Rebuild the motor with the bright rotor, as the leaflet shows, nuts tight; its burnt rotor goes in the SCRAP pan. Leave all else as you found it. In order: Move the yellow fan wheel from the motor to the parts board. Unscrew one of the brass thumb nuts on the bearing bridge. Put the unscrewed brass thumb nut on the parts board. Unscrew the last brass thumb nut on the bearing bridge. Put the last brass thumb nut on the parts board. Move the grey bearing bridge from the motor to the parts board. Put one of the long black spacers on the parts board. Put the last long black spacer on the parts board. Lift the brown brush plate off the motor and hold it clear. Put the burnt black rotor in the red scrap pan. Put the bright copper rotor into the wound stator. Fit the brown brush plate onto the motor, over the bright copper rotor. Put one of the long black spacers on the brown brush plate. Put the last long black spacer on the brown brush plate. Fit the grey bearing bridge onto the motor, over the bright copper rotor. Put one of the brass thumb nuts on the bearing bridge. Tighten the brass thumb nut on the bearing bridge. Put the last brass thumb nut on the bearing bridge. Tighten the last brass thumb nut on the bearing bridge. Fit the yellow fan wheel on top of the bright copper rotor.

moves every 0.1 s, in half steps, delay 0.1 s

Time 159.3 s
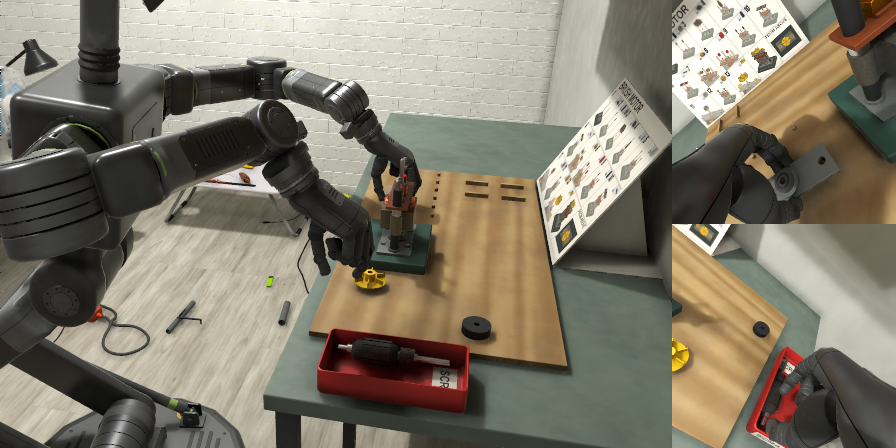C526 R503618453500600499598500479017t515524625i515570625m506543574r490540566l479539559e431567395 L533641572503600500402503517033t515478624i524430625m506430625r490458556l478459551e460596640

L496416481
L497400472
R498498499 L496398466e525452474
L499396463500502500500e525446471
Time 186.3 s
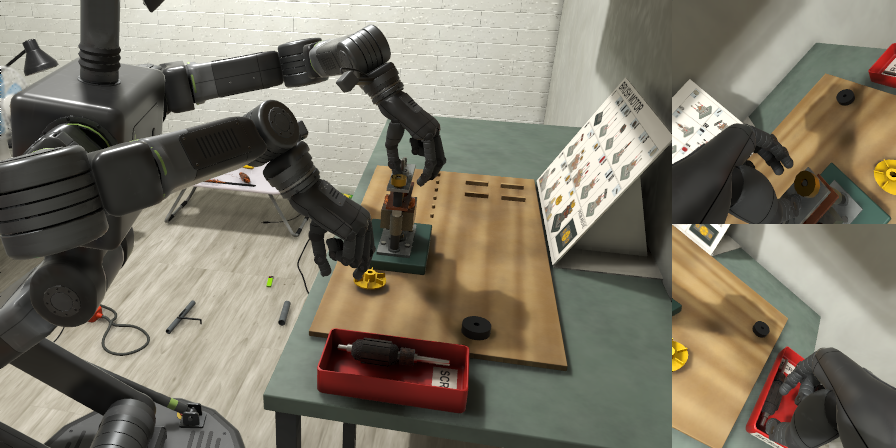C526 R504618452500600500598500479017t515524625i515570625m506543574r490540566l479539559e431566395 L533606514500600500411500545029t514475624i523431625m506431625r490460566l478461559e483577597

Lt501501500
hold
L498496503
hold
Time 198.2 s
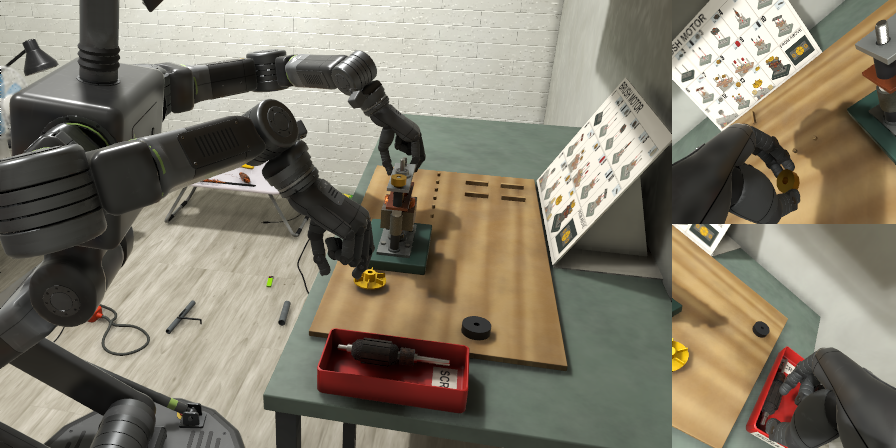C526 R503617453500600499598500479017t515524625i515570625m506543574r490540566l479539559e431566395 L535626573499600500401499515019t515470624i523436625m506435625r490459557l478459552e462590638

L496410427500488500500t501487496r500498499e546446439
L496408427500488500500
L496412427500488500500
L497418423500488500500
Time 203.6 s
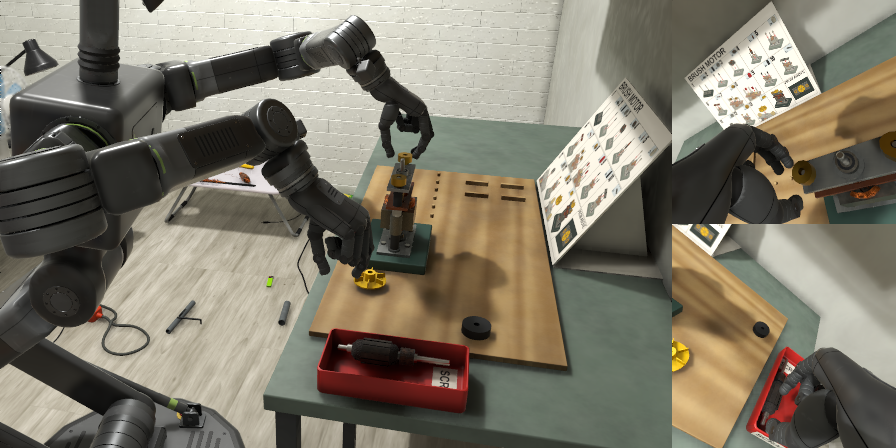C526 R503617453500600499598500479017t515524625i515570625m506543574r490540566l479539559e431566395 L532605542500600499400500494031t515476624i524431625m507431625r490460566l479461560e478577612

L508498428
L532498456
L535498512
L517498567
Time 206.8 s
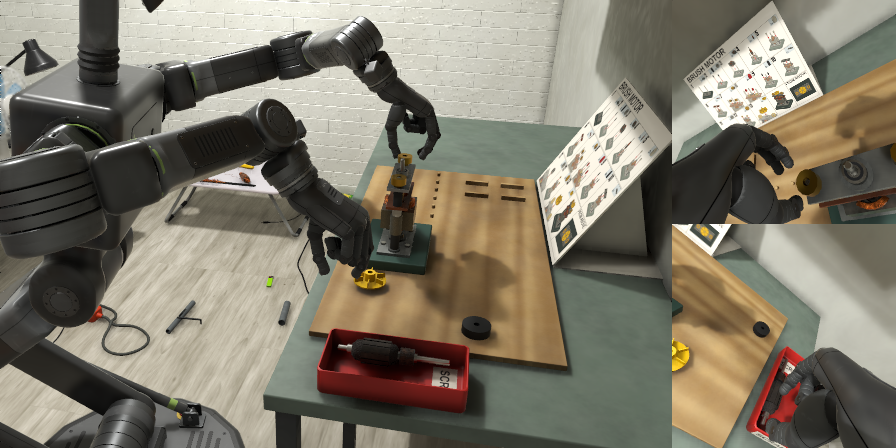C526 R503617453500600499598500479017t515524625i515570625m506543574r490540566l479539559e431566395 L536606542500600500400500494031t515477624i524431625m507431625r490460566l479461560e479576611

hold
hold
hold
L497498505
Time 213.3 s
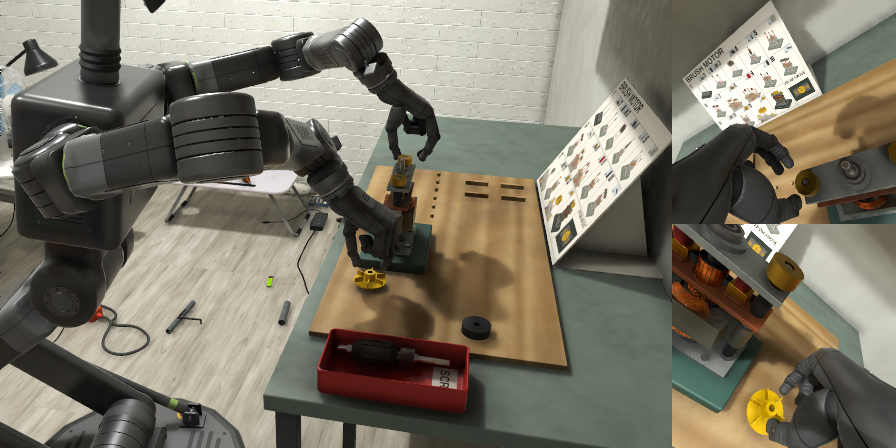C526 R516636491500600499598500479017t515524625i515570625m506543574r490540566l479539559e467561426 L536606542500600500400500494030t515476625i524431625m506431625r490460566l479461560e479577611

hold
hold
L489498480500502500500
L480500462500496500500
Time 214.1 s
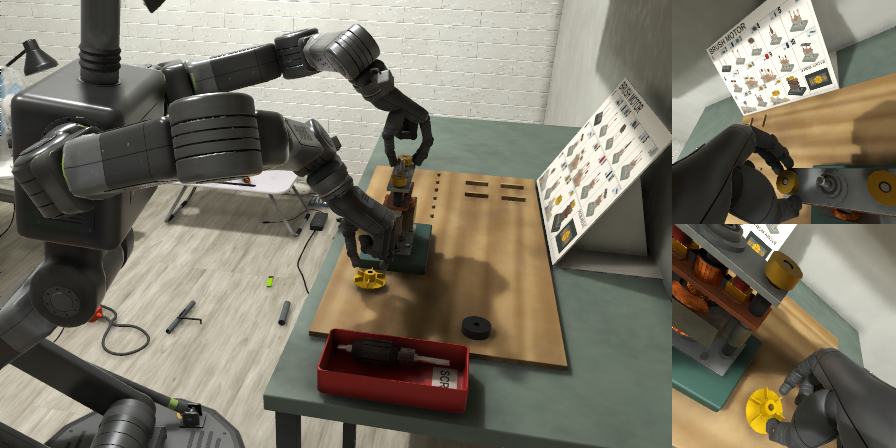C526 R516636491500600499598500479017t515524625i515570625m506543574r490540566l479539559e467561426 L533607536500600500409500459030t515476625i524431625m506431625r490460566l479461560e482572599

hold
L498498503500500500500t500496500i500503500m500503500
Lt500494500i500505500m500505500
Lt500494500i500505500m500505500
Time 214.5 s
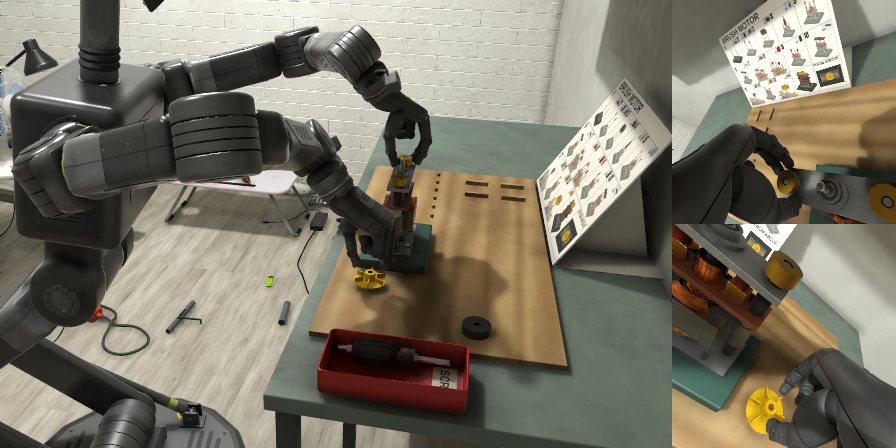C526 R516636491500600499598500479017t515524625i515570625m506543574r490540566l479539559e467561426 L533607536500600500410500457025t515473625i524434625m506433625r490460566l479461560e482572598

Lt500499500i500505500m500505500
Li500505500m500505500
Li500503500m500501500
Lt502482495i499506498m500507497r500500499l500500499
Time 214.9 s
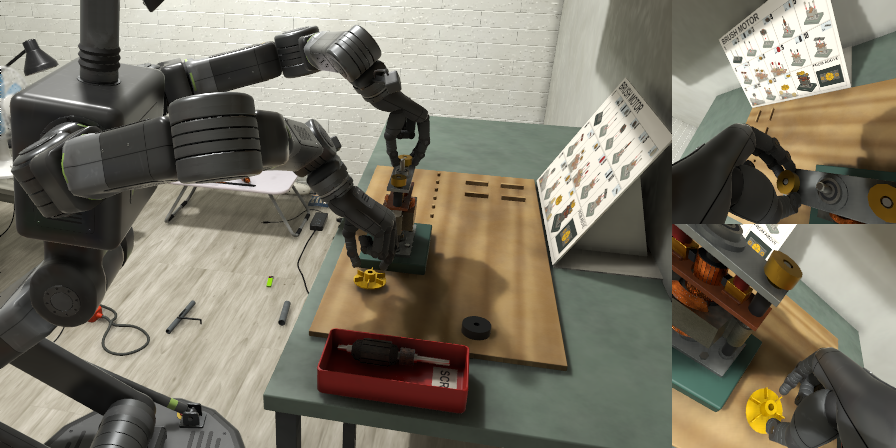C526 R516636491500600499598500479017t515524625i515570625m506543574r490540566l479539559e467561426 L533607536500600500410500457021t514473625i524438626m506437626r490460566l479461560e482572598

Lt504466487i498513495m499513493r500500497l500500497
L497498501500504500500t506457479i497519492m499519490l501500497
L499498502500522500500t505459480r500500497
L499496502500542500500i496519492m499520490r500500497l501499497
L499496502500552500500
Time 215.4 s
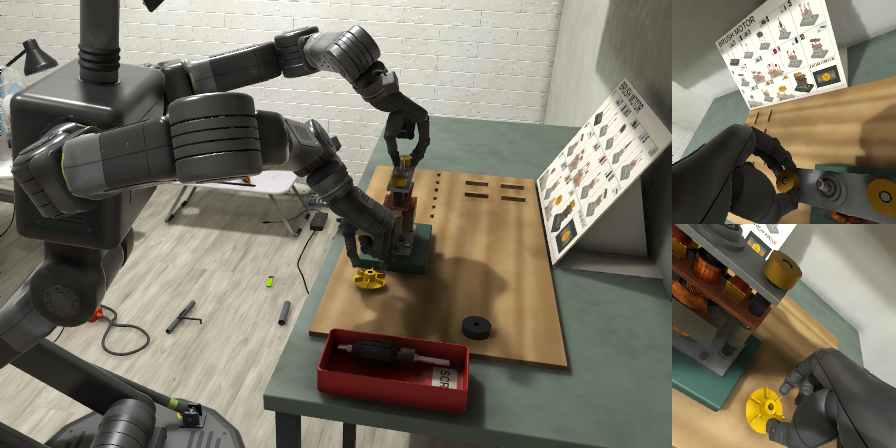C526 R516636491500600499598500479017t515524625i515570625m506543574r490540566l479539559e467561426 L533607536500600500407500463016t516470624i525439625m507437625r490460563l479461557e481572600

L499498502500552500500r500500497l500500498
L500498500498540499500t500459479m498518491r500499497l500500498
L498496499498528499500
L498496499500520500500t496459480m498516492r500499498l500499498
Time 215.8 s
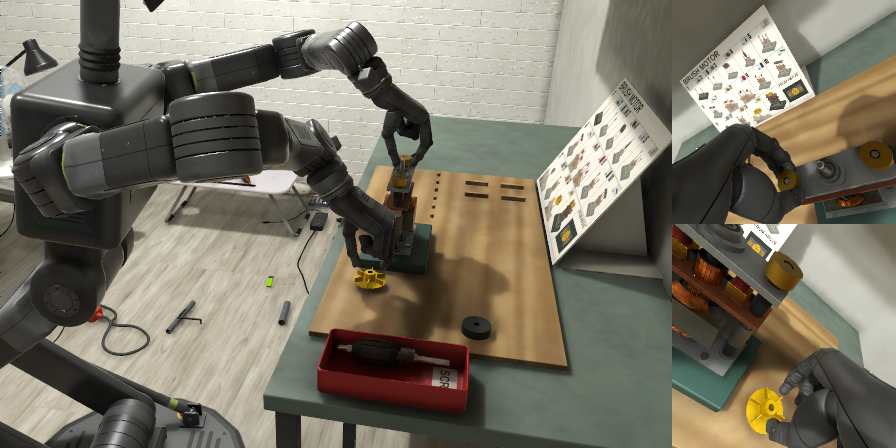C526 R516636491500600499598500479017t515524625i515570625m506543574r490540566l479539559e467561426 L533607537500600500400500498016t522470624i523438625m507440625r490459559l479460553e479576609

L498496499500518500500
L498496499500518500500t495459480r500499498e495498511
L498498499500522500500
L498498499500534500500t494460480l500499499
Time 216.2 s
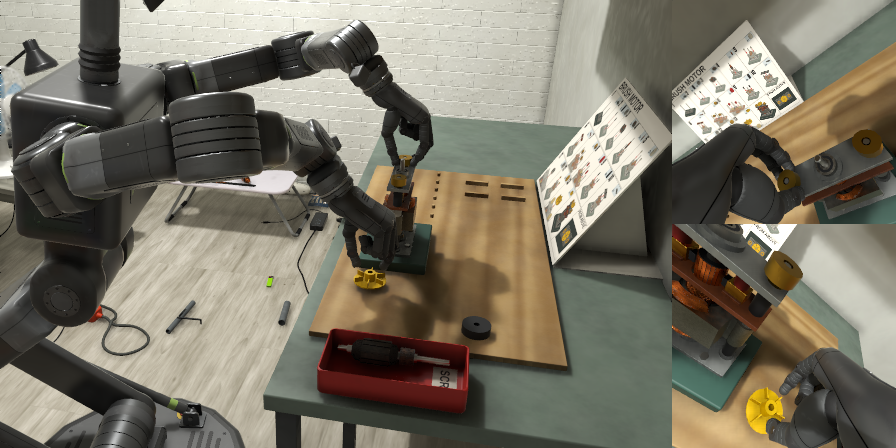C526 R516636491500600499598500479017t515524625i515570625m506543574r490540566l479539559e467561426 L533607536500600500400500510016t521470624i523438625m506440625r490459557l479460552e479576611

L498496499498546499500r499499499
L498496499498540499500
L498496499500528500500t493460479i498521491
L498496499500520500500
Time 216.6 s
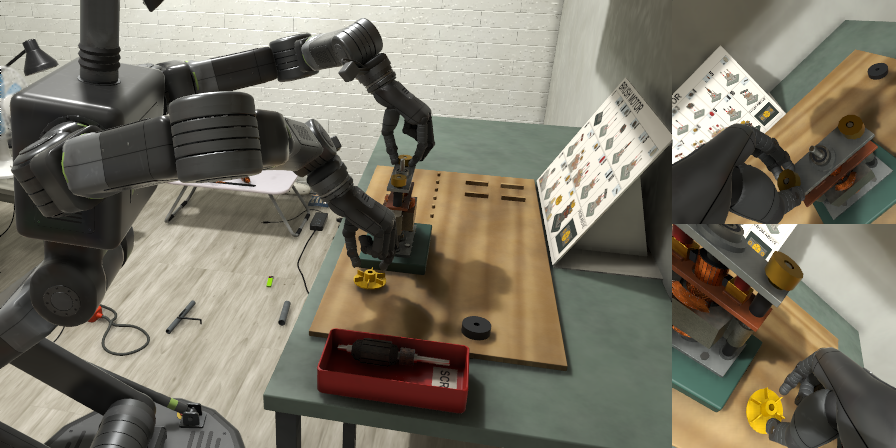C526 R516636491500600499598500479017t515524625i515570625m506543574r490540566l479539559e467561426 L533607536500600500407500536016t521469624i523438625m506440625r490457556l478459551e477578615

L498498499500498500500t491460479
hold
Li495519492
hold
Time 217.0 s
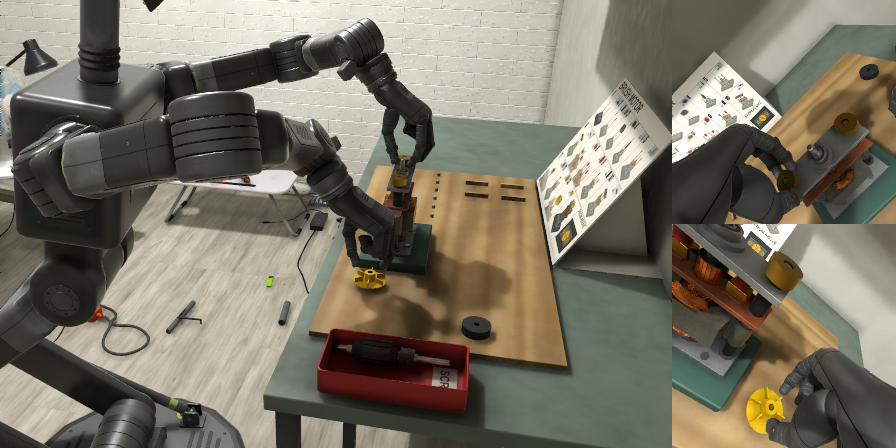C526 R516636491500600499598500479017t515524625i515570625m506543574r490540566l479539559e467561426 L533607536500600500408500538015t519469624i526439625m506439625r490457556l478459551e477579615

Lt493460480i496517493m500518491
L499498502
hold
Li496515494
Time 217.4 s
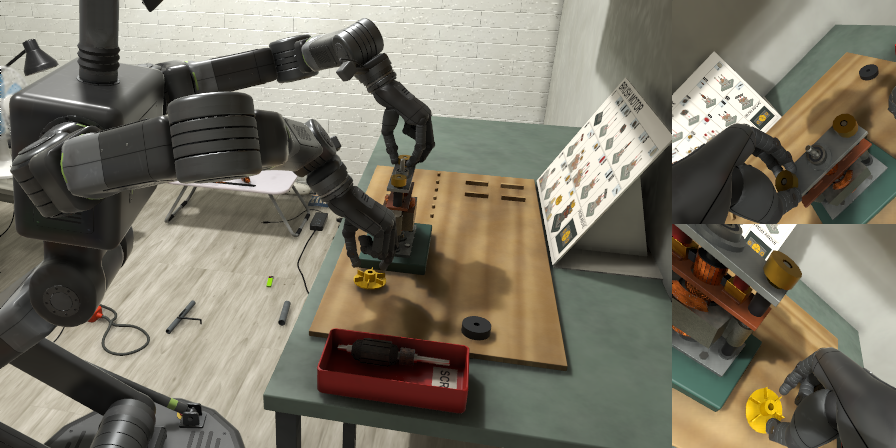C526 R516636491500600499598500479017t515524625i515570625m506543574r490540566l479539559e467561426 L533607536500600500408500538015t517469624i526441625m506437625r490457556l478459551e477579615

hold
L497498501500500500500
hold
hold
hold
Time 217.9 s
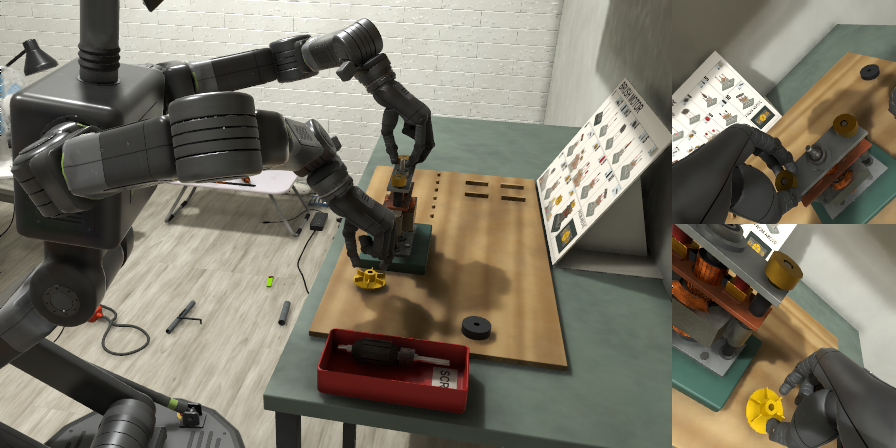C526 R516636491500600499598500479017t515524625i515570625m506543574r490540566l479539559e467561426 L533607536500600500407500537015t517469624i526441625m507437625r490457556l478459551e477579615

hold
R501510503500498500500 Lt495477491i497508497m499512495
R502522504502494501500 Lt499498500i500501500m500501500
R502526504 Lt500501500i500499500m500499500
R499520502 Lt500501500i500499500m501498500
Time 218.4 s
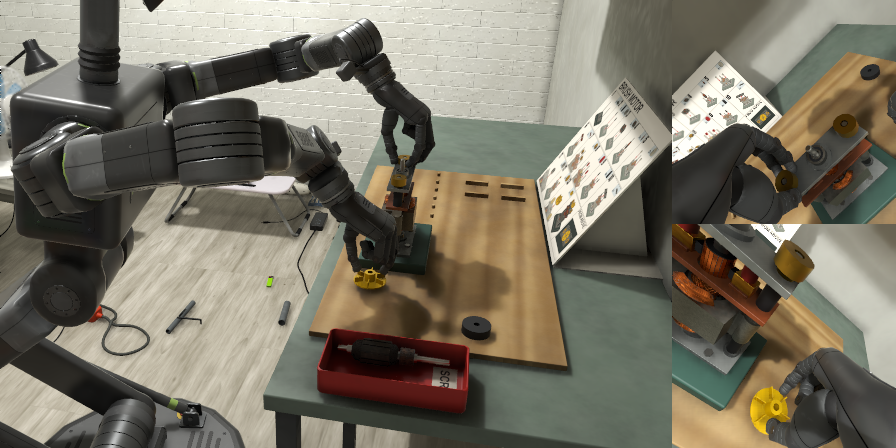C526 R517639492499600500598501482017t515524625i515570625m506543574r490540566l479539559e467562426 L533607536500600500407500538018t517471625i526440625m506436626r490457556l478459551e477579615

R497512501 Lt499501500i500498500m501498500
Lt499502500i500498500m500498500
Lt498507499i500491500m500493499r500502502l500501502
Rt500504500i499498500 Lt498509499i499488500m500490499r500502506l501502505
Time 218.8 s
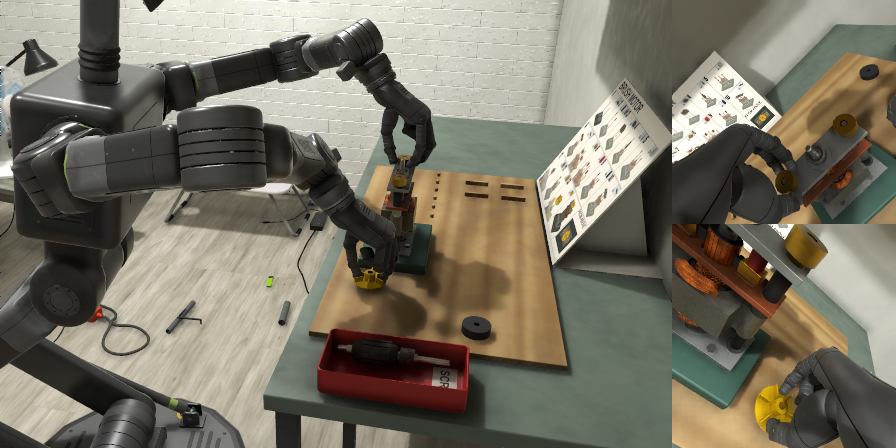C526 R517642492500600500598500482017t515524625i515570625m506543574r490540566l479539559e468564426 L533607536500600500408500538025t517474625i526436625m507432626r490458556l478459551e477579615

Rt500506500i499496500 Lt498506499i498491500m500494499r500500505l500501504
Rt500506500i500496500 Lt499502500i498497500m500499500r500500503
Rt500505500i500495500 Lm500502500r500500502l500500502
Rt500505500i500495500 Lr500500502
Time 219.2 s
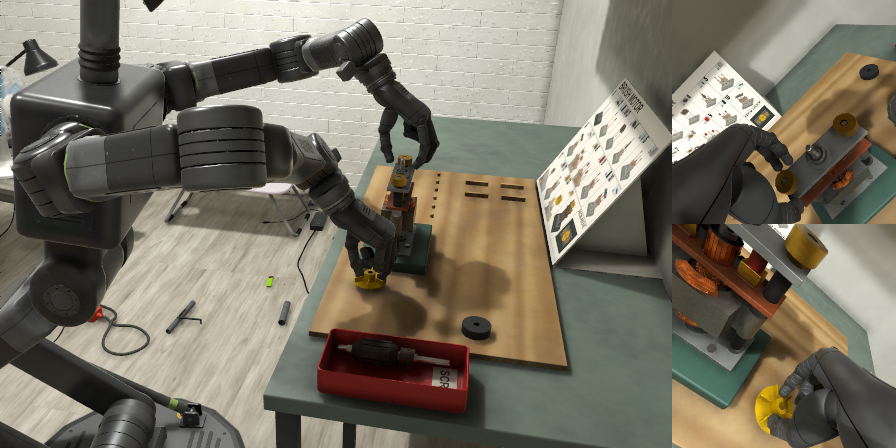C526 R517642492499600500598501482010t515530625i515567625m506543574r490540566l479539559e468564426 L533607536500600500408500538038t515480624i524427625m507426625r490459561l478460555e477579615

Rt500505500i500495500 Lt500499500r500500502
Rt500506500i500495500 Lr500500502l501500502
Rt500503499i500497499 Lr500500502
Rt501508497i501492497m500500499r500500499l500500499 Lr500500502
Rt501513495i502487496m500500497r500500497l501500497 Ll500500501
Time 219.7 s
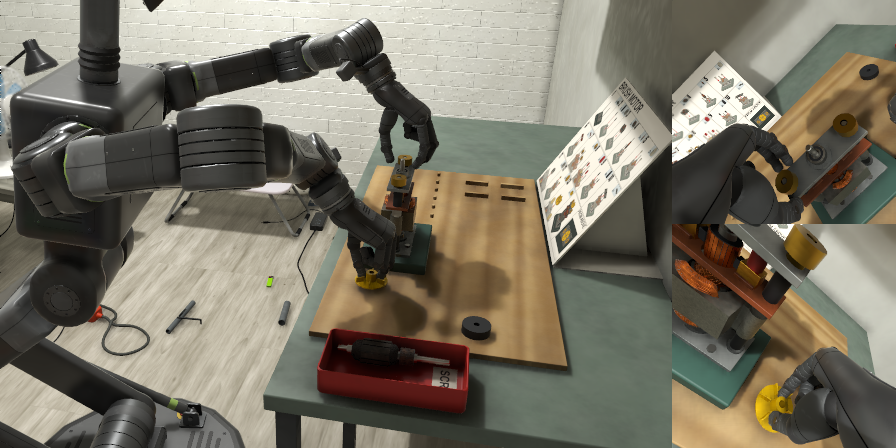C526 R517642492499600500598501482004t515533625i515563625m506543574r490540565l479539559e468564426 L533607536500600500408500538037t515479624i524428625m507427625r490459565l479460558e477579615

Rt502515495i503486496 Lr500501501
Rm500500497r500500497 Lr500501501
Rt501512496i501488496m500500497r500500497l500500498
Rt501507498i500493498m500500497l500500498
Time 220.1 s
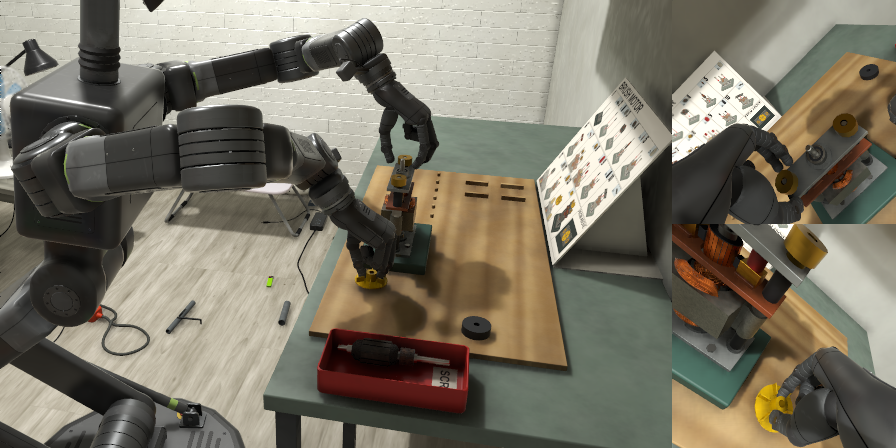C526 R517642492500600500598500482003t515534624i517562625m506543571r490540562l479539556e468564426 L533607536500600500408500538036t515479624i524428625m507427625r490460566l478460559e477579615

Rt501506498i500494498m500500497r500500497l500500498
Rm500500497r500501498l500501498
Rm500500497
Rm500501498l500501499
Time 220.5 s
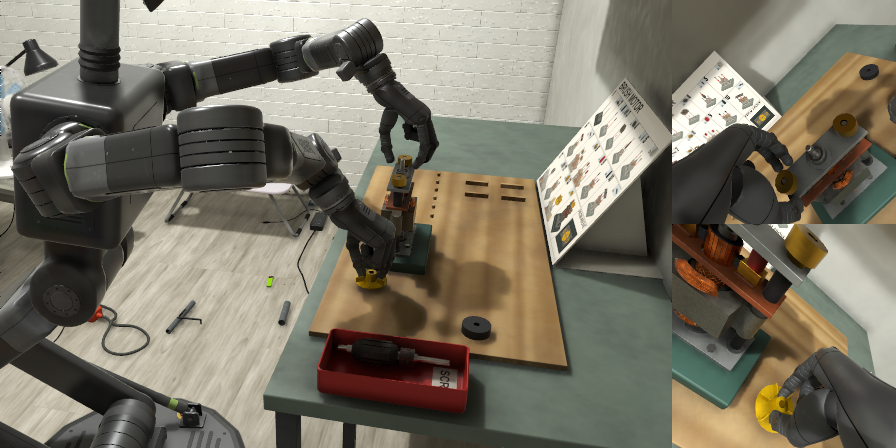C526 R517642492500600500598500482004t515533624i515562625m506544567r491540559l479540554e468564426 L533607536500600500408500538036t515479624i524428625m507427625r490460566l478460559e477579615

Rr499501499l500501499
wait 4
R501498503 L499498502
hold
hold
R498500499
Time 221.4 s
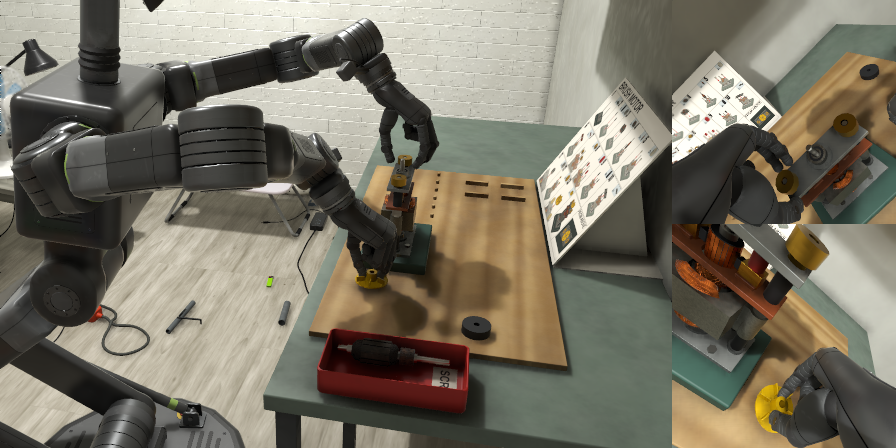C526 R517642492500600500598501482005t515533624i515562625m506544565r490541558l478541553e468564426 L533607536500600500408500538036t515479624i524428625m507427625r490460566l478460559e477579615

hold
R498496499 L499496502
R497482501t501508498r500501500 L501482503
R499462502m500500499 L501462506
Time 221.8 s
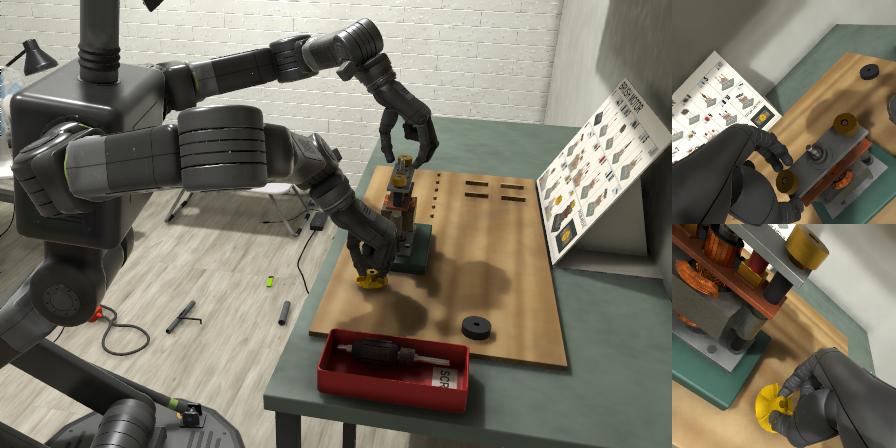C526 R517641492499600500598501482005t515533624i515562625m506544565r490541558l478541553e468564426 L533606536500600500408500538036t515479624i524428625m507427625r490460566l478460559e477579615

R502434508t501507499 L499442519
R504410512 L496436541501498498500t500504500i500496500m500496500
R505394521e483448515 L497462575501494498500t500509500i500490500m500491500
R506390523m500500501 L497498600500492500500t500514500i500485500m500486500
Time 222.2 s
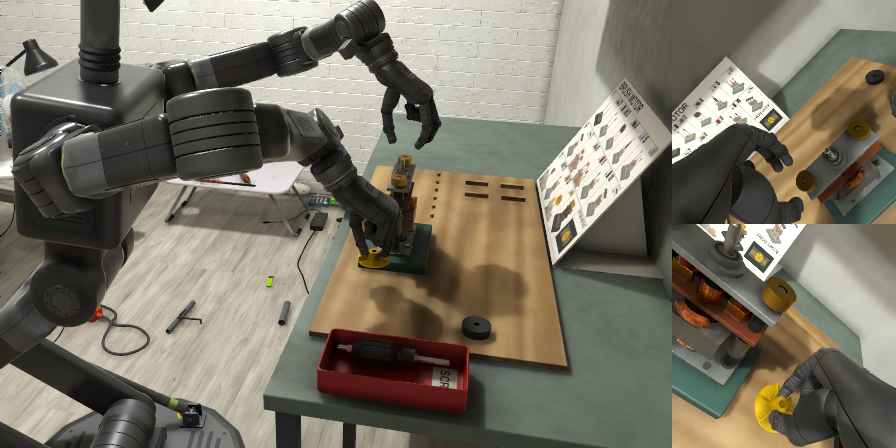C526 R518629493500600500598500482005t515533625i515562625m506544564r490542558l478541553e466558426 L533597540500600500407500538038t515480624i524427625m507426625r490460566l478460559e476575616

R509388526 L500528611499490502500t500517500i500483500m500484500
R511388527 L499540608500490500500t500518500i500483500m500483500e452526571
R514394536 L499546605500490500500t500513500i500488500m500488500
R518404548500502500500 L498544603500492500500
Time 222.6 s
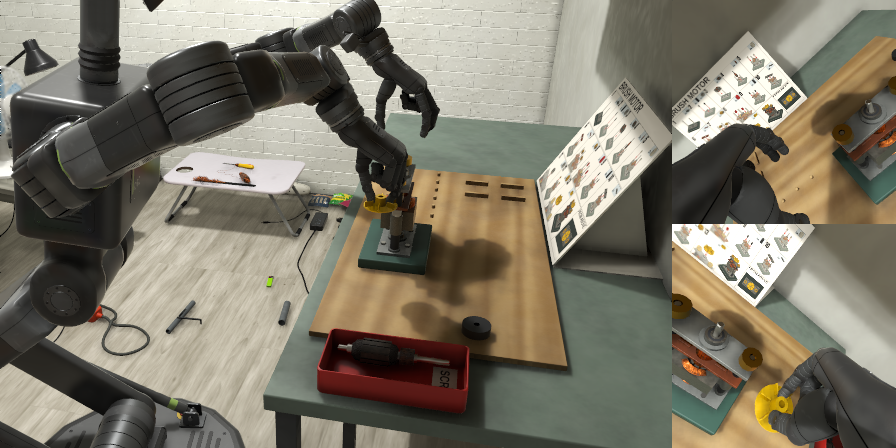C526 R520606498500600500598501482004t515534625i515562625m506544565r490542558l478541553e462548431 L534601562500600500405500531076t515498624i524407625m507408625r490460566l478460559e467579631

R528430570 L498544603500492500500
R535456587 L498544603502492501500
R536486590t500507497 L499542598502492501500
R533504580499502497500t500509497i501492498m500500499r500500499e524504589 L497538590500492500500
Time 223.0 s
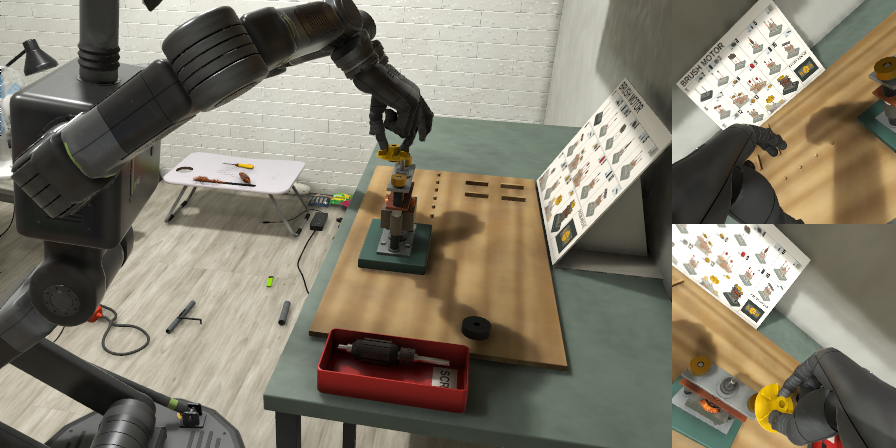C526 R526591512499600500598501481004t515534625i515562625m506544565r490542558l478541553e466543446 L534610584500600500403500525090t515506624i524400625m507401625r490460566l478460559e456586643

R521520548t500510497i501490498l500500499e515508556 L497526565501494498500e462508525
R506528516t501511497i502489497m500501498r500501498 L496516541501496498500
R499520497t501510497i502490497 L498504518
Rt501506498i501494498
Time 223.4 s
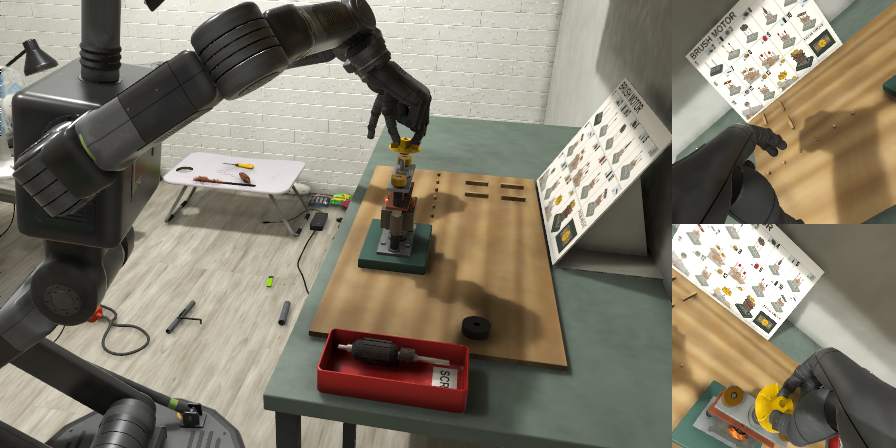C526 R531594524500600499598500480004t515534624i515562626m506545564r490542557l478541552e470544458 L534617600500600500402500521090t515506624i524400625m507401625r490460566l478460559e448588649

Rm500499501r500500501
hold
Rl501500501
R494498498502500501500 L498498499
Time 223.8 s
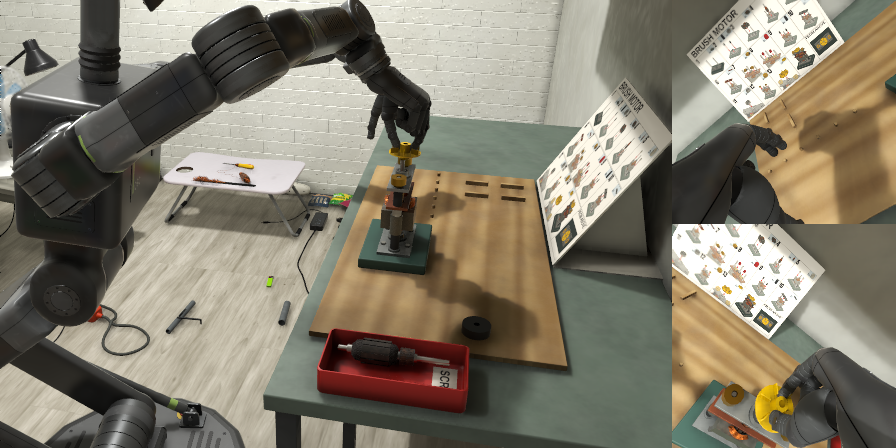C526 R531596524500600500598500480004t515534624i515563625m506544564r490543557l478541552e470544458 L534618600500600500402500521090t515506624i524400625m507401625r490460566l478460559e447588649

R492500497504500501500
R494504498
R497508498
R498510499
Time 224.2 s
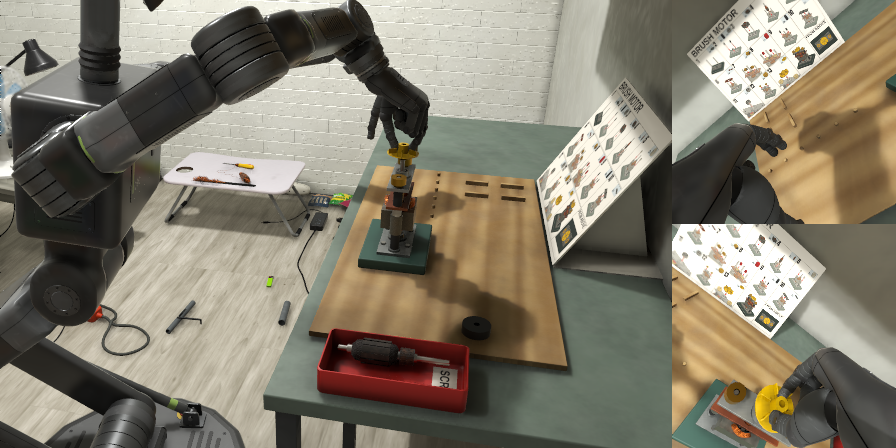C526 R530596524500600502598501480004t515534624i515563625m506544564r490543558l479541552e470545457 L534618601500600500402500521090t515506624i524400625m507401625r490460566l478460559e447588649

R498510499
R497510498
R497510498
R497508498
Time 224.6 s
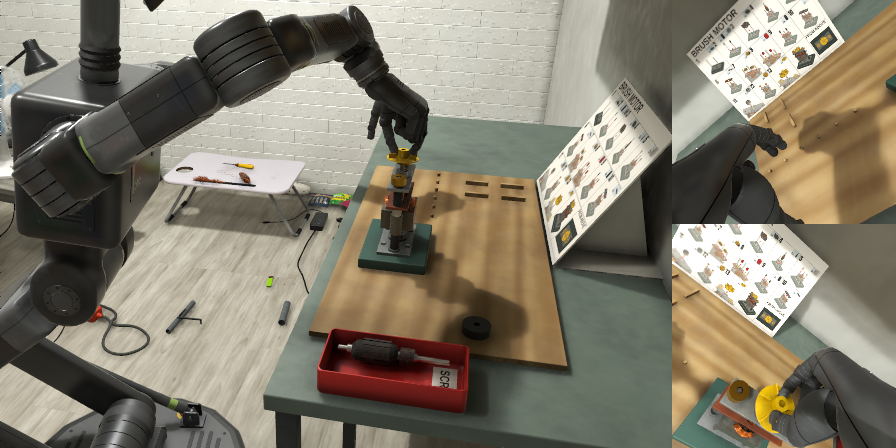C526 R530599524500600501598501480004t515534624i515563625m506544564r490543558l479541552e471546456 L534618601500600500402500521090t515506624i524400625m507401625r490460566l478460559e447588649

R498510499
R498510499
hold
R497500498
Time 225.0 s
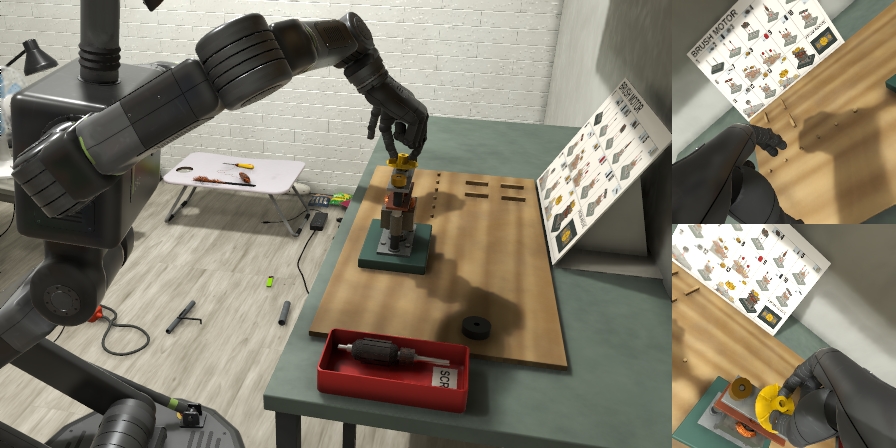C526 R530601524500600501598500480004t515534624i515563625m506544564r490543558l479541552e471547456 L534618601500600500402500521090t515506624i524400625m507401625r490460566l478460559e447588649

hold
hold
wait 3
R498498496
hold
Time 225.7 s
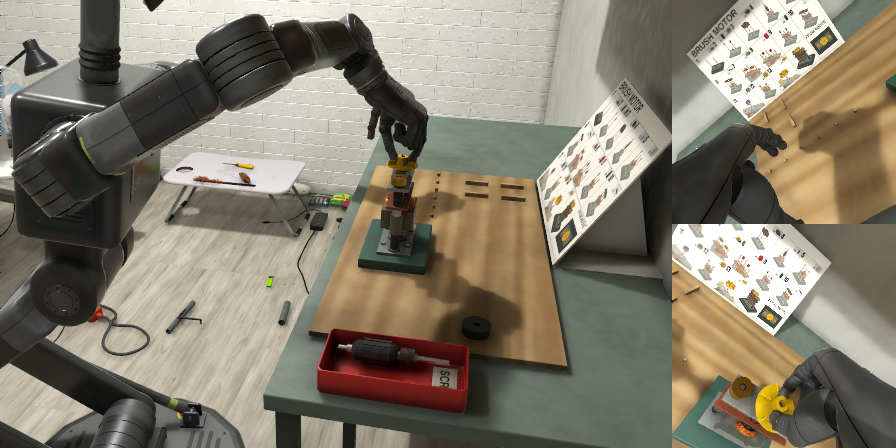C526 R530601524500600501598500480004t515534624i515563625m506544564r490543558l479541552e471547456 L534618601500600500402500521090t515506624i524400625m507401625r490460566l478460559e447588649

hold
Rt501505499
Rt500502500i500497500
Rt500499500i500501500
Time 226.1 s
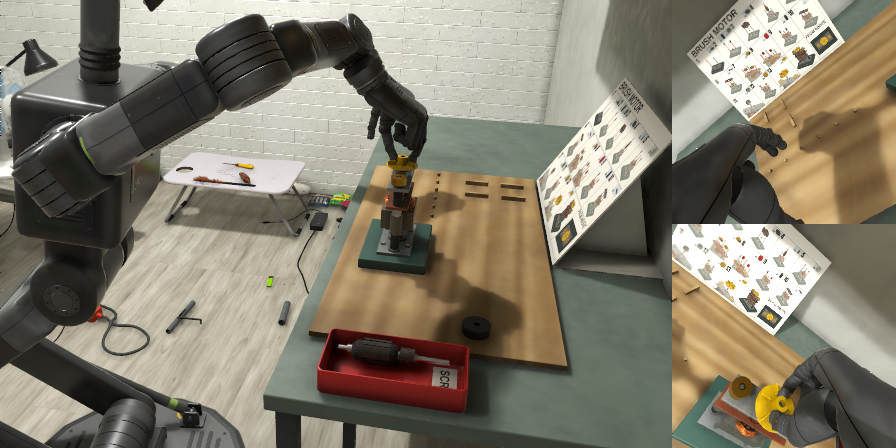C526 R530601524500600501598501480004t515534624i515563625m506544564r490543558l479541552e471547456 L534618601500600500402500521090t515506624i524400625m507401625r490460566l478460559e447588649

hold
Rt500498500i500502500
Rt500498500i500503500
Rt500495500i500505500
Rt500492500i500507500m500500502r500498503l500499502
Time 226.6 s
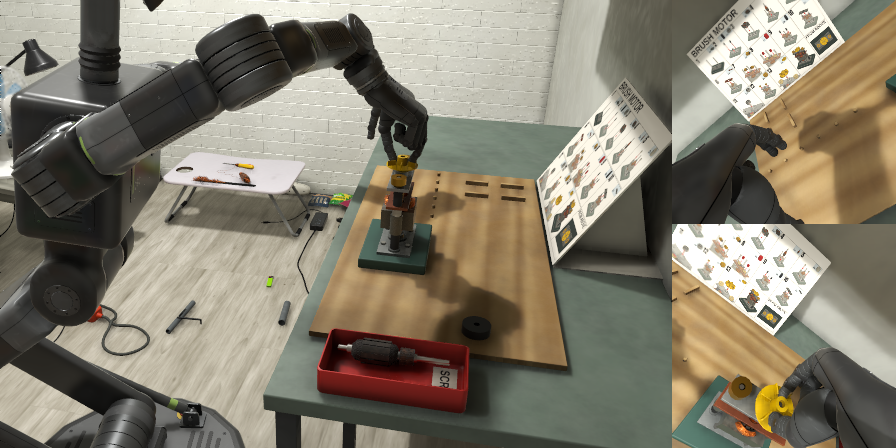C526 R530601524500600501598501480008t515531624i515566625m506544564r490543558l479541552e471547456 L534618601500600500402500521090t515506624i524400625m507401625r490460566l478460559e447588649

Rt500494500m500499507r500499503
Rm500499507l501497503
Rm500500506r500498504l501498503
R497488498i499499500m500500504
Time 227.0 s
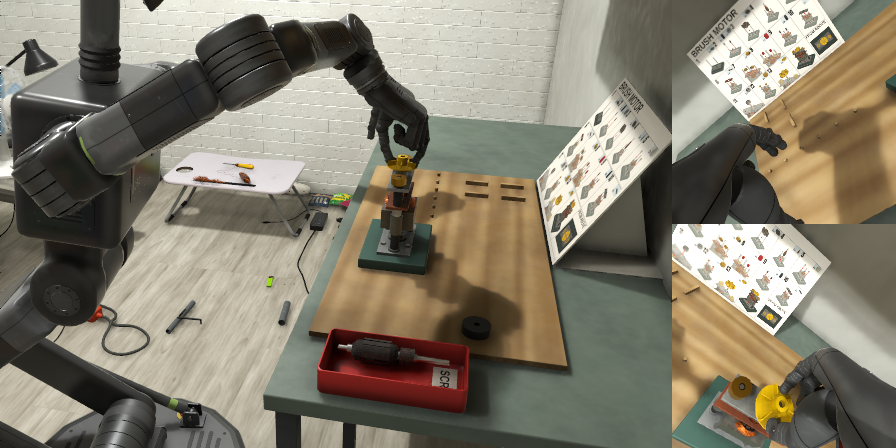C526 R530601524500600501598501480017t515525624i515572625m506543571r490542561l479539555e471547456 L534618601500600500402500521090t515506624i524400625m507401625r490460566l478460559e447588649

R495472497t500497500i499501500r500498503l500500502
R487458479t500492500i500507500r500500502
R477452455t500487500i500513500l500500502
R465460430t500483500i500516500r500501501
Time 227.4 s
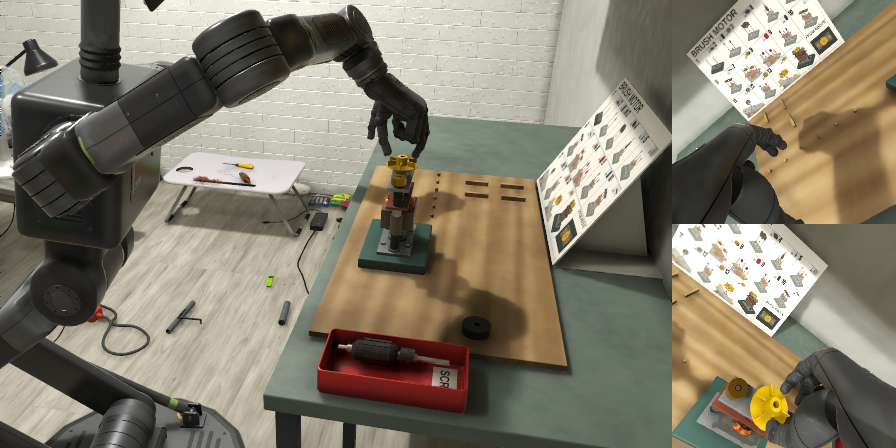C526 R529597523500600501598501480021t515522624i515574626m507543574r490539564l479538558e470545455 L534618601500600500402500521090t515506624i524400625m507401625r490460566l478460559e447588649

R456476415499500502500t500482500i500517500r500501501
R452486407t500482500i500516500l500501501e457490413
R452486407i500510500r500500501
R450486406
